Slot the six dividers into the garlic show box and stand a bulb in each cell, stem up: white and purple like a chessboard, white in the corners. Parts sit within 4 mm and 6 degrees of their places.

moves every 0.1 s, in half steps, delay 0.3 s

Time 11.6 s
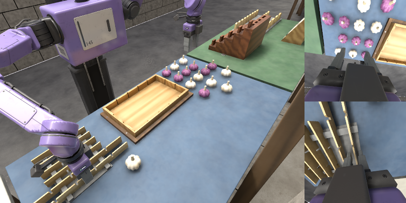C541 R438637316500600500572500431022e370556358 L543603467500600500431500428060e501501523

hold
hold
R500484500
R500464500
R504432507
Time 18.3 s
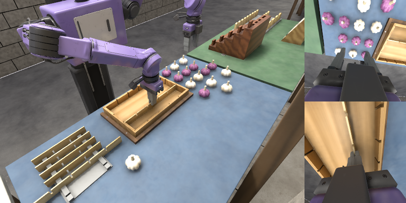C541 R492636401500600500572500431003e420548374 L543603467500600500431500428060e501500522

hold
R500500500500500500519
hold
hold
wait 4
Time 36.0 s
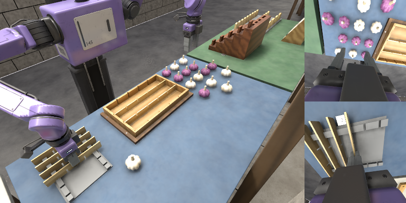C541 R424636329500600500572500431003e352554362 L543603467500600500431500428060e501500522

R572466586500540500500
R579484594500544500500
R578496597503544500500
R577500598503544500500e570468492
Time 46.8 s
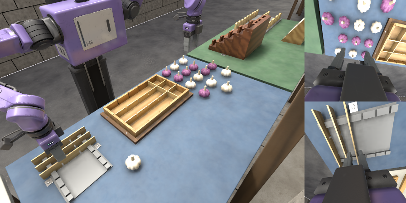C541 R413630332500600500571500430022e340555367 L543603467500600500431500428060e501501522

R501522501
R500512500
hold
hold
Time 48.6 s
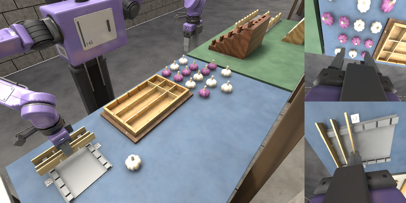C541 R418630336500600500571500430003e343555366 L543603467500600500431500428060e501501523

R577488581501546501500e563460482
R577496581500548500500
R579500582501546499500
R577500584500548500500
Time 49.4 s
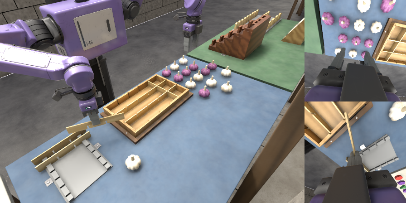C541 R442620361499600499529500404003e360540363 L543603467500600500431500428060e501501522

R577500584500546500500
R579500582501546501500e604470528
R579500582501546501500e604478533
R580500581501548501500e601482539
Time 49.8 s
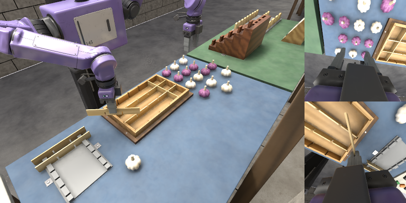C541 R455620375497600500500500400003e378533364 L543603467500600500431500428060e501500522

R579500582501548501500e597484546
R579498582501548501500e594488552
R579500582501546501500e589492556
R579502582501546501500e586498559
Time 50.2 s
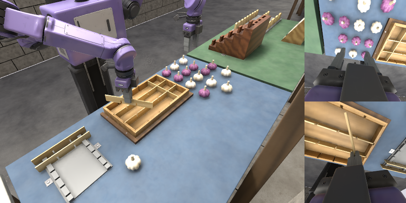C541 R469620390495600501472500404003e397528369 L543603467500600500431500428060e501500522

R576506580501544501500e581504558
R566514569503540500500
R554522556501532499500
R533526535501520499500
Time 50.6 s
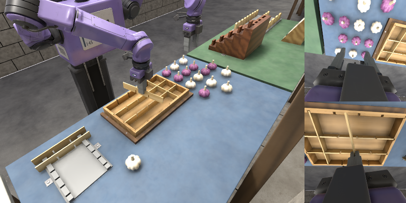C541 R483621404494600503446499416003e413526379 L543603467500600500431500428060e501501522

R517524515500510497500
R506516503
R501508499
hold
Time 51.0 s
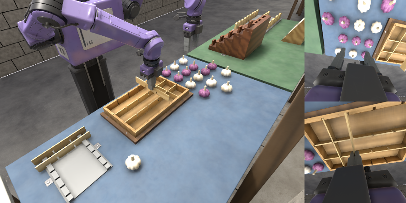C541 R491624414494600505432499427003e424528388 L543603468500600500431500428060e501500522

hold
hold
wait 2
R500502500
R500506497
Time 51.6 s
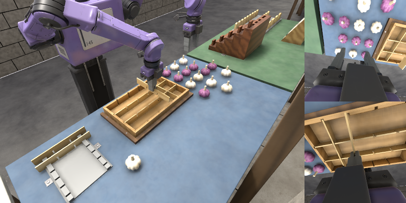C541 R492626414495600505431500428003e425529388 L543603467500600500431500428060e501500522

R502510496
R500512497
R501512499
R501512499
R503512497
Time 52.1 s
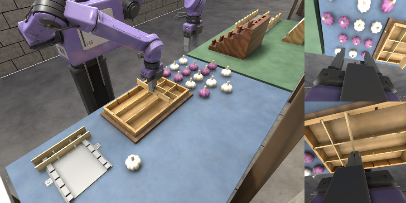C541 R492627413495600505431500428003e426530388 L543603467500600500431500428060e501500522

R503512497
R501512499
R501512499
R501514499
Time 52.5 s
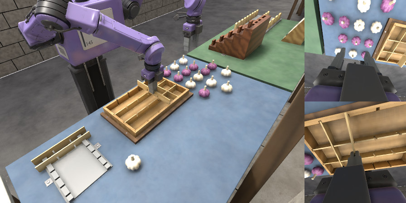C541 R492629413495600505431500428003e426531388 L543603467500600500431500428060e501500522

R500514500499500499500
R500514500497500497500e501504499
R500514500496500496500e501504499
R500512500
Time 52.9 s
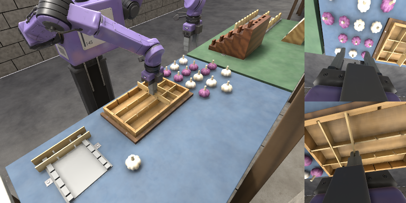C541 R492631413496600505431500428003e427532388 L543603468500600500431500428060e501500522

R500512500497500497500
R500512500497500497500
R500514500
R500512500497500497500
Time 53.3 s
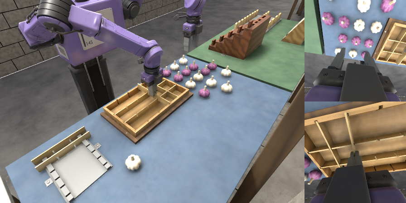C541 R492633413498600502431500428003e427532388 L543603468500600500431500428060e501500522

R500512500
R500512500
R499512499
hold
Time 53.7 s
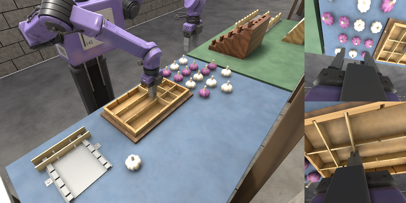C541 R492636413499600501431500428003e428533389 L543603467500600500431500428060e501500522

R500504500
hold
hold
R500502500500500500519
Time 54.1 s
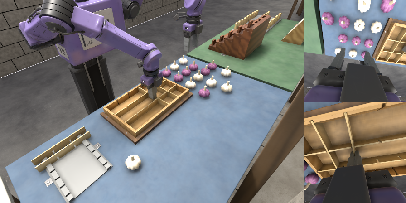C541 R492637413500600500431500428003e429533389 L543603468500600500431500428060e501500522

hold
hold
hold
hold
hold
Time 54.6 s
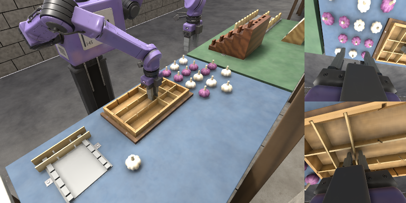C541 R492638413500600500431500428022e429533389 L543603467500600500431500428060e501500522

R500490500
R500474500
R493448496500496500500
R482420484500490500500e458458482
R460416467500480500500e436456465
R436434445500468500500e418466446
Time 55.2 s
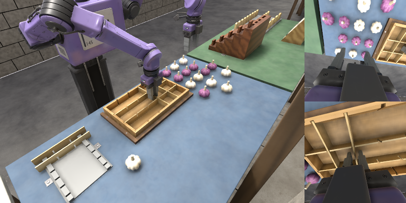C541 R492636413500600500431500428022e428532389 L543603467500600500431500428060e501500522

R417464427500458500500e407482437
R410484420501454501500e402496433
R407496417500454503500e401506437
R407500420499454501500e397512441
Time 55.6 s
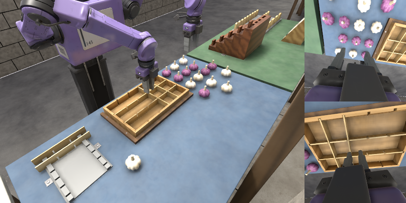C541 R486623408500600500439500421022e418525384 L543603468500600500431500428060e501500522

R407502420499452501500e392518448
R406502419499452501500e388524455
R407502417499452501500e386528462
R406502419499454501500e382534469
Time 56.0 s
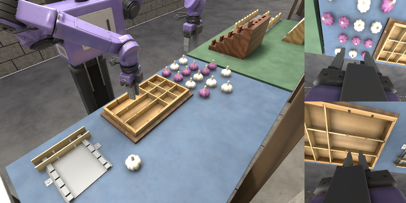C541 R471621394500600500463500407022e400525373 L543603467500600500431500428060e501500522

R406502419500452503500e380540476
R406502419500452503500
R406502419500452503500
R406502419499454501500
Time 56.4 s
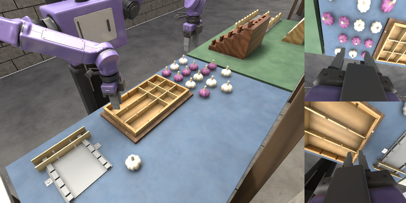C541 R455621380501600500491500400022e380529365 L543603467500600500431500428060e501500523

R406502419499454501500e388564510
R407502417499454501500
R407502417499452501500
R406502419499452501500
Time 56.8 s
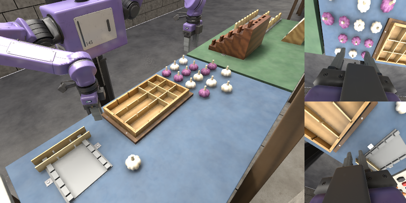C541 R438621366500600500520500402022e359538364 L543603467500600500431500428060e501500522

R407504420500452503500
R408508422500454503500
R418520429500460503500
R432532440499466501500
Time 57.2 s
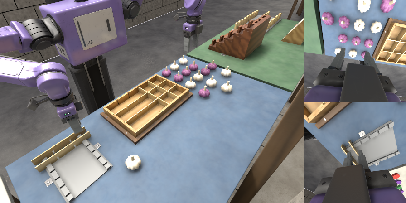C541 R422621352501600500547500412022e341550368 L543603467500600500431500428060e501500522

R453536459499476501500
R474534478
R490524493
hold
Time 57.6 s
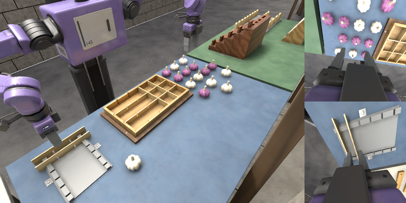C541 R408623339501600500568500426022e331562373 L543603467500600500431500428060e501500522

hold
hold
hold
hold
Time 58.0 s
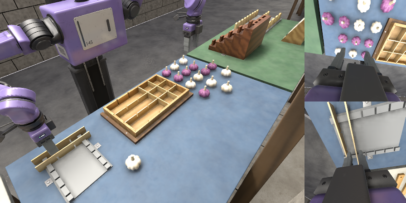C541 R405628337500600500572500430022e330564374 L543603467500600500431500428060e501500522

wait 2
R506504506
R512510513
R523520525500498500500
R532528530
R528534526
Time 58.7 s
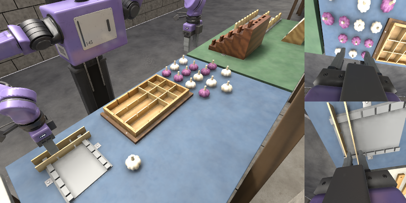C541 R405629337500600500571500430022e330564374 L543603467500600500431500428060e501500522

R518536516
R507530507
R501522501
R500512500
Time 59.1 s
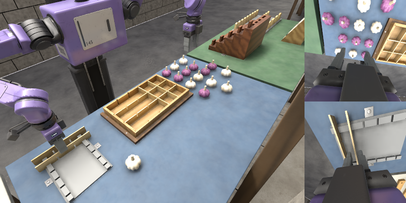C541 R409633341500600500572500431022e333560372 L543603467500600500431500428060e501500522

R500506500
hold
hold
R500500500500500500478
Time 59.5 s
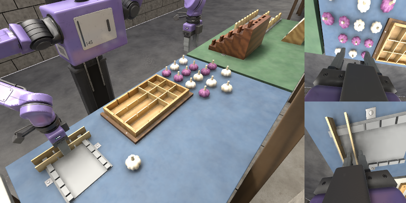C541 R410637342500600500572500431022e335558370 L543603467500600500431500428060e501500522

hold
hold
hold
hold
hold
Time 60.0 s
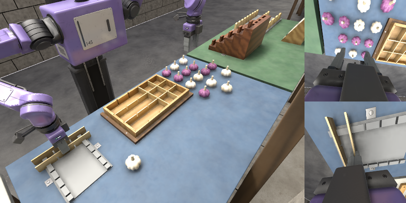C541 R410638342500600500572500431003e335558370 L543603467500600500431500428060e501500522

R500484500
R501464501
R506432506500504500500
R515412513500510500500
R535418530500522500500
R556442547501534501500
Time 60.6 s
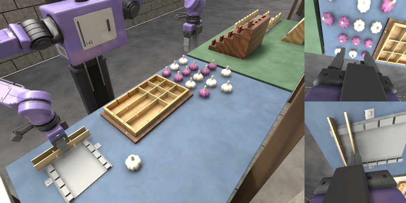C541 R410635342500600500572500431003e334559371 L543603467500600500431500428060e501500522

R568470557501542501500e553440474
R574486560501546501500
R572496561500546500500
R572498561501548499500
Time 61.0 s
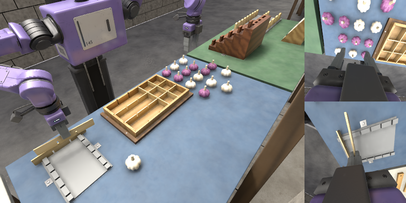C541 R417621348500600500561500421003e336555370 L543603467500600500431500428060e501500522

R571500562500548500500
R574500562500546500500e587450486
R574502562500546500500e592452492
R574502562500546500500e592454498
